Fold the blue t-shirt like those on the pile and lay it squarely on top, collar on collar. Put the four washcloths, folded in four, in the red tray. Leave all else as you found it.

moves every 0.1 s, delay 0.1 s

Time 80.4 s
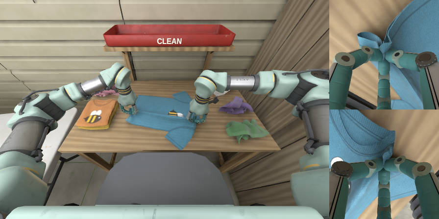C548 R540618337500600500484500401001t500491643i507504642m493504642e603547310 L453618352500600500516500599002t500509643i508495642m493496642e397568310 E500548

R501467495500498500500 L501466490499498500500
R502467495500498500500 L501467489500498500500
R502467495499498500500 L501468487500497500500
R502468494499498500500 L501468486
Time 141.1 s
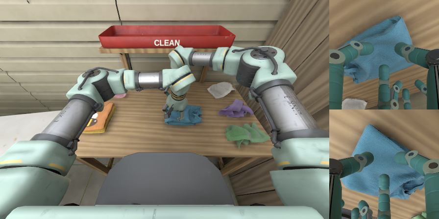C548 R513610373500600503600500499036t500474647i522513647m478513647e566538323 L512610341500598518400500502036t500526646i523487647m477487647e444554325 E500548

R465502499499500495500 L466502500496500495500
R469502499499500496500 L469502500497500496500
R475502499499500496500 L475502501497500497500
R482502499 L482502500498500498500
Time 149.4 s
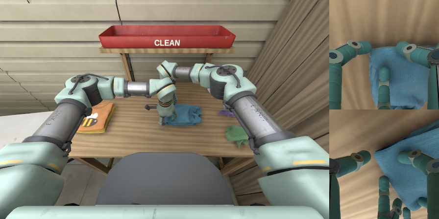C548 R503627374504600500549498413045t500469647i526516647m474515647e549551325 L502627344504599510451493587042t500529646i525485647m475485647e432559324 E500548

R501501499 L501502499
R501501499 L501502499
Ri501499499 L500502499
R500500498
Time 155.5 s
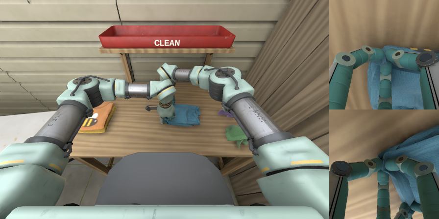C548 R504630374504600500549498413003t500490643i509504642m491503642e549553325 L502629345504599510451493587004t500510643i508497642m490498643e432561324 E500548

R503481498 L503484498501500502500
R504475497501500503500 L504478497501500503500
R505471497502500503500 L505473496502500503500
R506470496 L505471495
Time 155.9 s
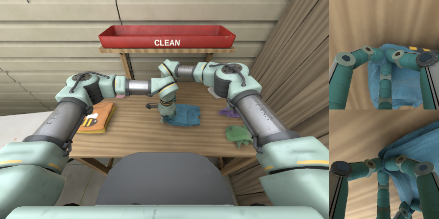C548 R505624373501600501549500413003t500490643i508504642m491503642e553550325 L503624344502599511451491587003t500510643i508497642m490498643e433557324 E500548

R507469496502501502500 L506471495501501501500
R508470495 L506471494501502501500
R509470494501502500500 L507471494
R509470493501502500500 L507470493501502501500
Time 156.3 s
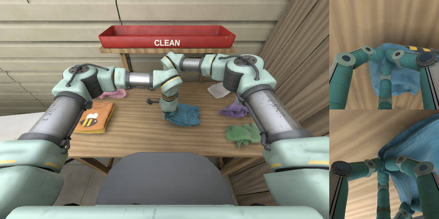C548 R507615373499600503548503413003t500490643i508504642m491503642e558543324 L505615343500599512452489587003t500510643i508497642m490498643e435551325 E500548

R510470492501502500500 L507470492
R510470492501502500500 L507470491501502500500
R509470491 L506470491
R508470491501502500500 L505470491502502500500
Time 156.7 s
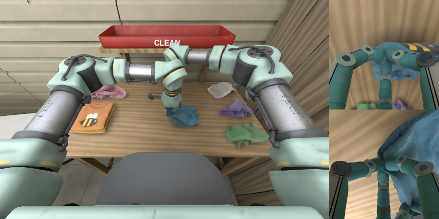C548 R510606370499600504546504412003t500490643i509504642m491503642e563537323 L507606341500599514454488588003t500510643i508496642m490498643e437544325 E500548

R506470491501502500500 L504470491
R505470491501502500500 L503470491501502500500
R503470491501503500500 L502471491501503500500
R501470490500504500500 L500471491500504500500
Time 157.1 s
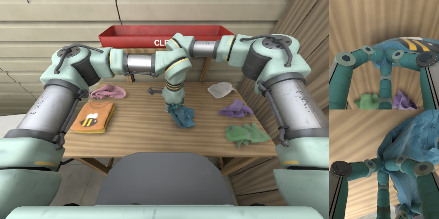C548 R512596368499600505545505411003t500490643i509504642m492503642e567531321 L508597339500599515455487588003t500510643i508496642m490498643e438537324 E500548

R500470490500505500500 L499471490500505501500
R500471490500505501500 L497470490500505501500
R500471490500505501500 L496471490500505501500i469517472
R500471489500505501500 L495471490500505500500
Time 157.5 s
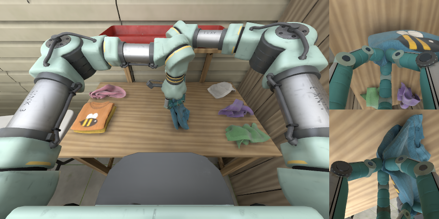C548 R512587365499600506540505408003t500490643i509504642m492503642e568525320 L508588336500599515460486591003t500510643i508496642m490498643e438531323 E500548

R500470489500506500500 L495471489500506500500
R500470488500506500500 L493471489500506500500
R500471488500506500500 L492471489500506501500
R500473488500505501500 L492473489500505501500
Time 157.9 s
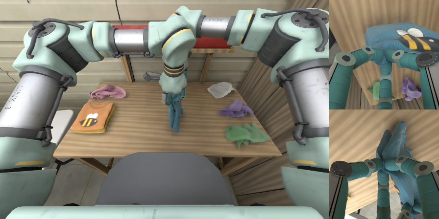C548 R512578362499600506534506406003t500490643i509504642m492503642e570519317 L506579333501599516466486593003t500510643i508496642m490498643e436524321 E500548

R500476489500504501500 L493475490500504501500
R500481491500504500500 L494480492500504500500
R500485493 L494485494
L496491495
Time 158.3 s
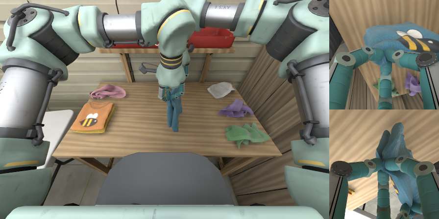C548 R512571359499600506529506405003t500490643i509504642m492503642e571514315 L504571331501599516471485595003t500510643i508496642m490498643e434519319 E500548

hold
R500497499
R500498499
hold
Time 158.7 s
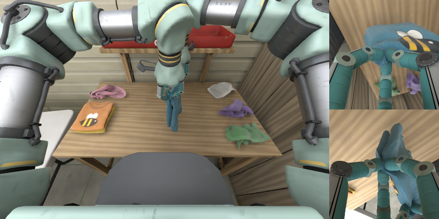C548 R512570358499600506528506404003t500490643i509504642m492503642e570513315 L504570330502599515472486595003t500510643i508496642m490498643e433517318 E500548

hold
hold
hold
hold
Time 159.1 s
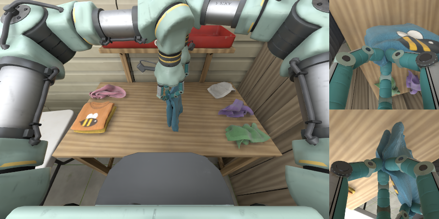C548 R512570358499600506528506404003t500490643i509504642m492503642e570513315 L504570330502599516471486595003t500510643i508496642m490498643e433517318 E500548

hold
hold
hold
R499498498500502501500 L497498499500502501500
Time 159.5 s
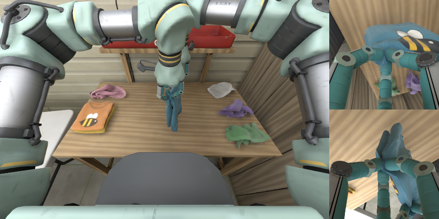C548 R512570358499600506528506404003t500490643i509504642m492503642e570513315 L504570330502599516471486595003t500510643i508496642m490498643e433517318 E500548

R498497497500504501500 L494497499500504501500
R496496495500506501500 L489496499500506501500
R495494494500508501500 L486495498501508501500
R492493493500511502500 L482494498501511501500
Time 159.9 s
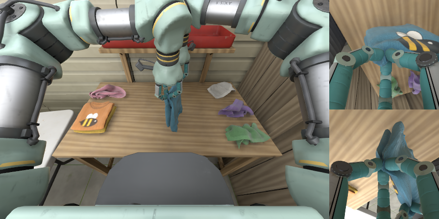C548 R511569358498600506524506403003t500490643i509504642m492503642e570513315 L502569330501599516476485596003t500510643i508496642m490498643e432517317 E500548

R491493492501513502500 L479493499501513501500
R490493491501514502500 L477493499501514501500
R490493491501514502500 L477492500501514502500
R490493491500514502500 L477493500501514502500
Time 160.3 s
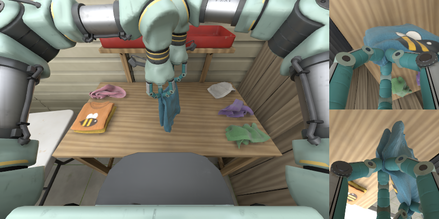C548 R508567356497600507510507401003t500490643i509504642m492503642e570512314 L495568330502599516490484598003t500510643i508496642m490498643e425516316 E500548

R490493492500514502500 L478493500501515502500
R490494492500514502500 L478494500501515502500
R489495492500515502500 L478494500501515502500
R489495491500515502500 L478494500501514501500
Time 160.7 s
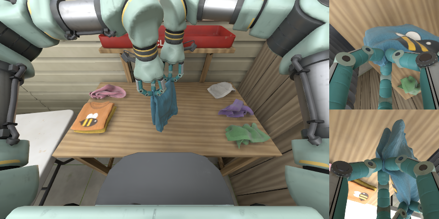C548 R504565353496600508492507401003t500490643i509504642m492503642e569511314 L487566331503598517508482598003t500510643i508496642m490498643e416514312 E500548

R489495491501514502500t500524483 L478495500501514501500
R489495492501514502500 L478496500501514501500
R488496492501514502500 L478496500501514502500
R488496493501514502500 L479496500502514502500
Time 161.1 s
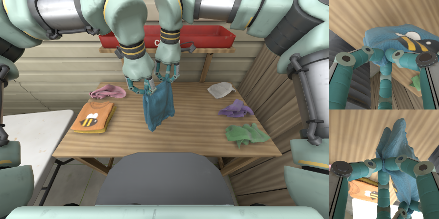C548 R501564351495599509478508403003t500490643i509504642m492504642e567511314 L481565331505598518522482596003t500510643i508496642m490498643e411514310 E500548

R488497492501514502500 L479496500502514502500
R488497492501514503500 L479497501502514503500
R488497492501514503500 L479497502502514503500
R487497493502514503500 L480498503502514503500
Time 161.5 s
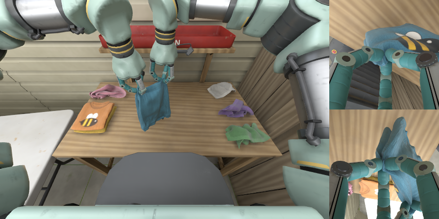C548 R497564349494599511463508407003t500490643i509504642m492504642e565511315 L474564332505598519537480591003t500510643i508496642m490498643e404514306 E500548

R487497493502514503500 L480498503502514503500
R487498493502514503500 L480498504502514503500
R487498493502514503500 L480497504502514503500
R486498493502514503500 L480497505502514503500
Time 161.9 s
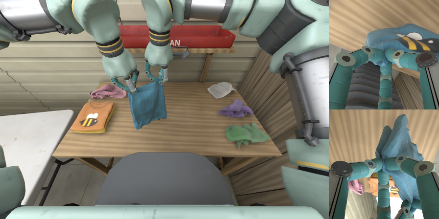C548 R493563347493599514449508415003t500490643i509504642m492504642e563511315 L467564334505598520552480583003t500510643i508496642m490498643e398514303 E500548

R486497493502515503500 L480497506502514503500
R485497492502515503500 L480498507502514503500
R485498493503514503500 L480498507502514503500
R485498493503514503500 L481498508502514503500
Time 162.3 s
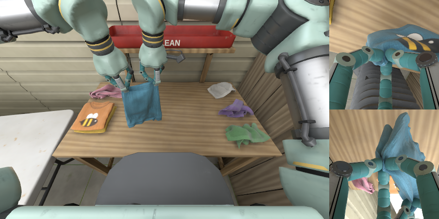C548 R488563345493598517435508424003t500490643i509504642m493504642e560511315 L461563336506597522565480574003t500510643i507496642m490498643e393514299 E500548

R485498493502514503500 L481497508503514503500
R485498493502514503500 L481498509503514503500
R485498493502514503500 L482498509502514503500
R486498494502513503500 L483498508502513502500
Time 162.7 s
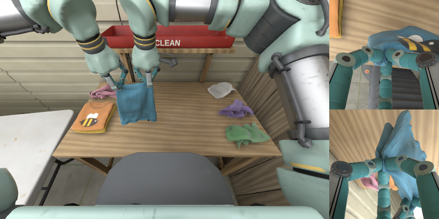C548 R482563344493597521424508436003t500490643i509504642m493504642e556510315 L454563339506597523576480562003t500510643i507496642m490498643e389515296 E500548

R487498494502512502500 L485498507502512502500
R490498496501509502500 L488499506502510502500
R492498496501507501500 L491499504501507502500
R496499497
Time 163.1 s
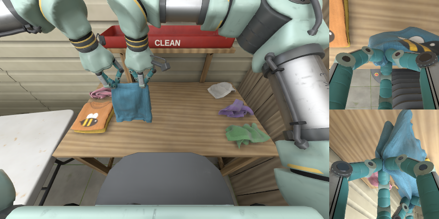C548 R478563343493597524416507446003t500490643i509504642m493504642e552510315 L450563342507597524584481551003t500510643i507496642m490498643e385516293 E500548

hold
hold
L501498499
hold
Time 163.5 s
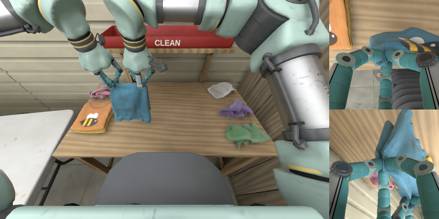C548 R477563342494597524415507448002t500490643i509503642m493504642e550510315 L449563342507597524585482549003t500510643i507496642m490498643e385516293 E500548

hold
hold
B500504500
B500513500
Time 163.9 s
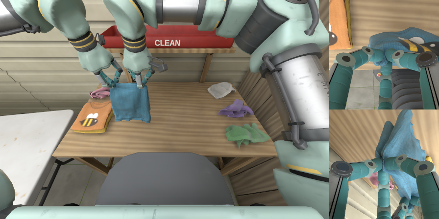C548 R477563342494597524415507448002t500490643i509503642m493504642e550510315 L449563343507597524585482549003t500510643i507496642m490498643e385516293 E500548

L499499499 B500525499
B500537499
B500546500
B500553500
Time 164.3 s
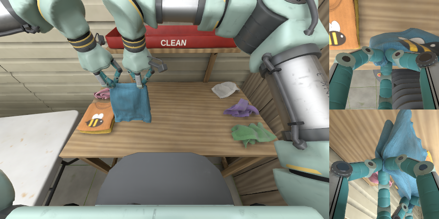C548 R476563342493597524415507448002t500490643i509503642m493504642e550510315 L448563343506597524585482549003t500510643i507496642m490498643e385516293 E500548

B500558500
B500561500
B500560500
B500558499
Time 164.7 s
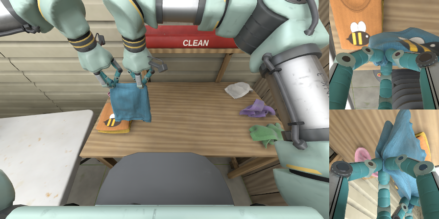C548 R477563342494597524415508448002t500490643i509503642m493504642e553510315 L448563343507597524585482549003t500510643i507496642m490498643e388516293 E500548

B500554499
B500548500
B500540500
B500530500
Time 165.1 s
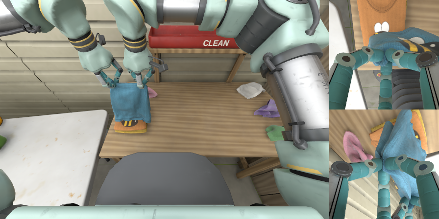C548 R478563342494597524415508448002t500490643i509503642m493504642e554510315 L449563343507597524585481549003t500510643i507496642m490498643e388516293 E500548

B500518500
hold
hold
hold
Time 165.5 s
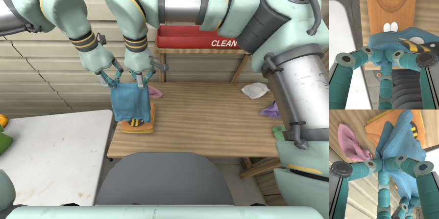C548 R478563342494597524415508448002t500490643i509503642m493504642e552510315 L450563343507597524585481549003t500510643i507496642m490498643e387516293 E500548

hold
hold
hold
hold
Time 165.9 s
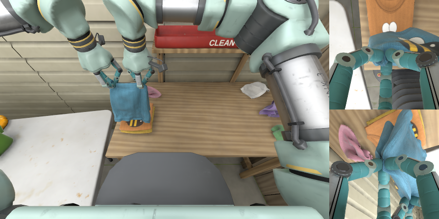C548 R477563342494597524415507448002t500490643i509503642m493504642e550510315 L448563343507597524585481549003t500510643i507496642m490498643e385516293 E500548

hold
hold
hold
hold
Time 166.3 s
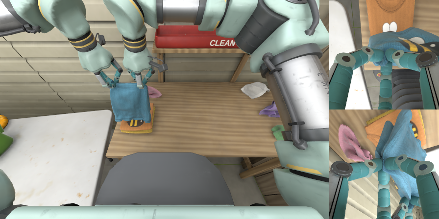C548 R477563342494597524415507448002t500490643i509503642m493504642e550510315 L449563343507597524585482549003t500510643i507496642m490498643e385516293 E500548

hold
hold
hold
hold
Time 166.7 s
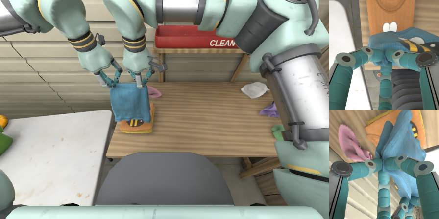C548 R477563342494597524415508448002t500490643i509503642m493504642e550510315 L449563343507597524585482549003t500510643i507496642m490498643e385516293 E500548

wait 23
R501498502501500500500 L501499502501500500500
R501498506502500500500 L501499506502500500500
R501499512503500500500 L501499512503500500500
R500499517504500499500 L500499517504500499500
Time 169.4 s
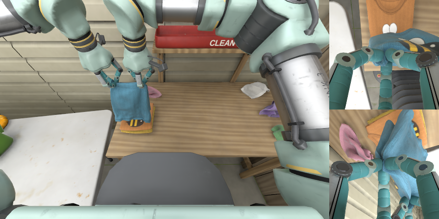C548 R477563344494597525415508448002t500490643i509503642m493504642e550510315 L449563344507597525585481549003t500510643i507496642m490498643e385516293 E500548

R500500522505500499500 L499499522505500499500
R500500525506500499500 L499500525506500499500
R500500527506500499500 L499500527507500499500
R501500528507500499500 L500500528507500499500
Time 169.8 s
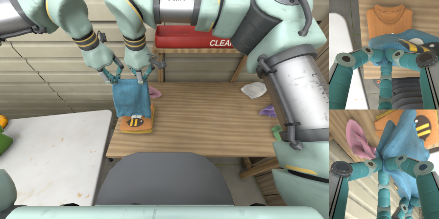C548 R477563351495595530415512448002t500490643i509503642m493504642e548510315 L448563351508595530585477548003t500510643i507496642m490498643e386518294 E500548

R501500528507500499500 L500500528507500499500
R501500528507500499500 L500500528507500499500
R500501528507500499500 L500500528507500499500
R501501528507500499500 L500501528507500499500
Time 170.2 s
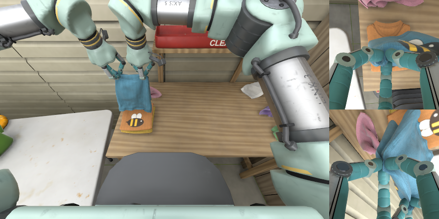C548 R476564361496593537415517449003t500490643i509504642m493504642e546511315 L448564361510592537584473546003t500510643i507496642m490498643e387520297 E500548

R501502528507500499500 L500502528507500499500
R502502528507500500500 L501502528506500499500
R502503527506500500500 L501504528506500499500
R502505527506500500500 L501504528506500499500
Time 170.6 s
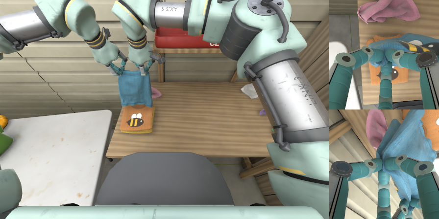C548 R476565370497590544416521451003t500490643i509504642m493504642e543514316 L448565371511590543584468544003t500510643i507496642m490498643e388522299 E500548

R502506527506500499500 L501506527506500499500
R501507527506500499500 L501507527506499500500
R501507525505499499500 L501507525506499500500
R501506522505499500500 L501506522505500500500
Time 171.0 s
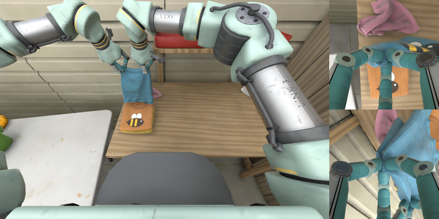C548 R476567380498587549416525452003t500490643i509503642m493504642e541517317 L448567380512587549583465542003t500510643i507496642m490498643e391525302 E500548

R502505517504500500500 L501504517504500499500
R502503512503500500500 L501503512503500500500
R502501506 L501502507
hold
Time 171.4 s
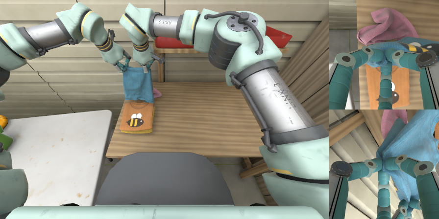C548 R476569386498585552416527453002t500490643i509503642m493504642e539520318 L448569386512584552583463541003t500510643i507496642m490498643e392527304 E500548

R501499500501500500500 L501499500501500500500
hold
hold
hold
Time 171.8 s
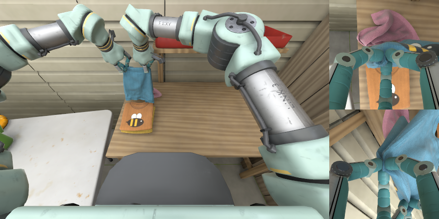C548 R476569386498585553416528453002t500490643i509503642m493504642e538521318 L448569387512584553583462541003t500510643i507496642m490498643e393528305 E500548

hold
hold
R502498498
hold
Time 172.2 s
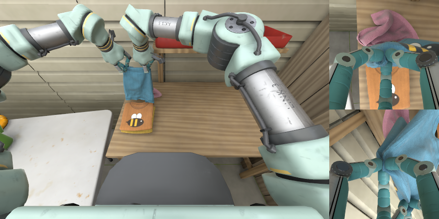C548 R476569386498585553416528453002t500490643i509504642m493504642e538521318 L448569387512584553583462541003t500510643i507496642m490498643e393528305 E500548

hold
hold
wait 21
R501500497 L500500497
R501502495 L500502495
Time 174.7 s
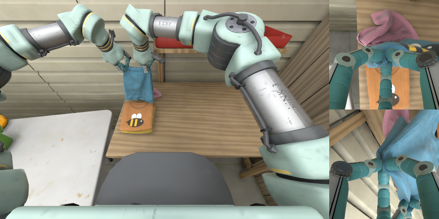C548 R477569386498585553416528453002t500490643i509504642m493504642e538521318 L448569387512584553583462541003t500510643i507496642m490498643e393528305 E500548

R502505492500500501500 L500505493500500501500
R502507490 L501507490
R502510487500500502500 L501509488
R502511486 L501511486500500501500
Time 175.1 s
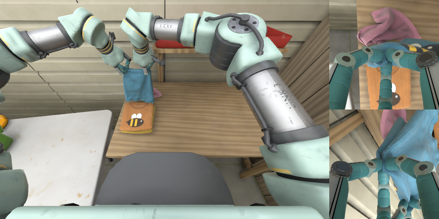C548 R477571384498585553416527453002t500490643i509504642m493504642e540521318 L448571385512584553583463541003t500510643i507496642m490498643e392529304 E500548

R502511484 L501511484
R502511483 L501510483500500501500
R502510482 L500509482
R502510482m530483472 L501509482
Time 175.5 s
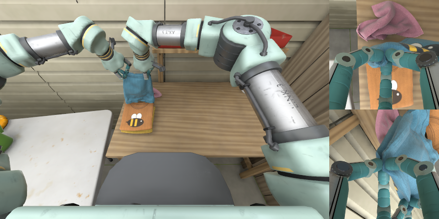C548 R477575380497585553416526453002t500490643i509504642m492504642e543522319 L448575380511584553584463541003t500510643i507496642m490498643e389530303 E500548

R501509481 L501510482
R501510481 L501510482
R501509482 L500510482
R501510482t500524483 L500510482
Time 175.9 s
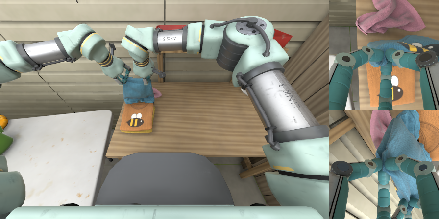C548 R477579374497585553416526453002t500490643i509504642m492504642e545522320 L448579374511584553584464541003t500510643i507496642m490498643e386532301 E500548

R502510482 L500510482
R502510482 L501510482
R501510483 L501510483
R501511483 L501511483
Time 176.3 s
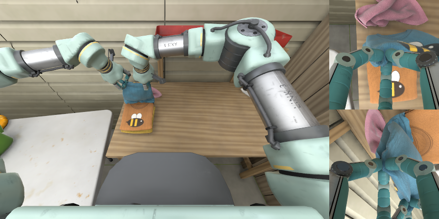C548 R477582369497585553416526453002t500490643i509504642m493504642e546523320 L448582369511584553584464541003t500510643i507496642m490498643e383534299 E500548

R501511483 L500511483
R501511483 L500511483
R501511483 L501511483
R501512483 L501512483
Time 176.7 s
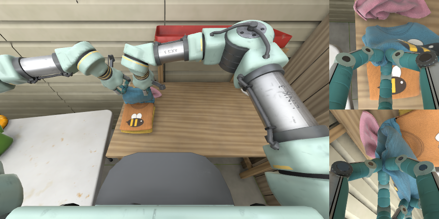C548 R476586364497585553416526453002t500490643i509504642m493504642e547524321 L448586364511584553584463541003t500510643i507496642m490498643e381536297 E500548

R501511484 L501511485
R501510486 L501509486
R501507489 L501507489
R501505492 L501505491
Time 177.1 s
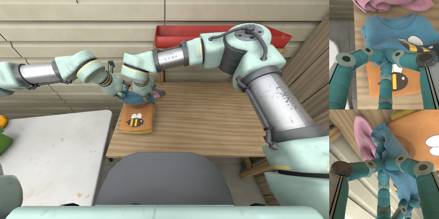C548 R476590359497585553416526453002t500490643i509504642m493504642e547525321 L448590360511584553584463541003t500510643i507496642m490498643e380538296 E500548

R501502494
hold
hold
hold
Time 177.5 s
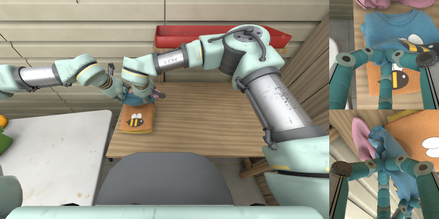C548 R476592358497585553416526453002t500490643i509504642m492504642e547526321 L448592358511584553584464541003t500510643i507496642m490498643e379538295 E500548

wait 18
R502499497 L500499497
R502500495 L500500494
R502501491 L500501491
R501502488501500501500 L501503488500500501500
R501503485 L501504486
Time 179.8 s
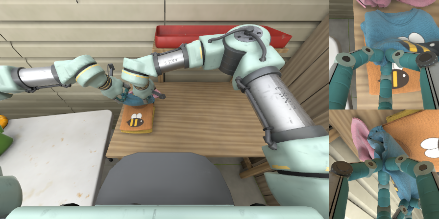C548 R477592357497585553416526453002t500490643i509504642m493504642e547526321 L448592357511584553584464541003t500510643i507496642m490498643e378539295 E500548

R501505484 L501505484
R501506483500500501500 L501505483500499501500
R501506483 L501506482
R501506483 L500506483500500502500e498500498
